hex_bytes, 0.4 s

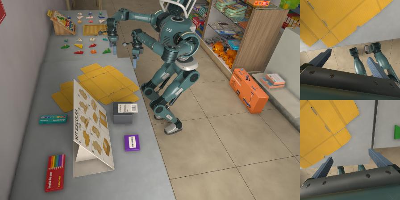R -228 824 1522, 1 100 1, -36 0 93, 110. L -42 820 1356, -1 100 0, 14 0 99, 110. Base. Camera 972, 4 65 76, 100 -7 0

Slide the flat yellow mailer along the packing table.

8008008008008008000008008008008008008000008FE5DC925
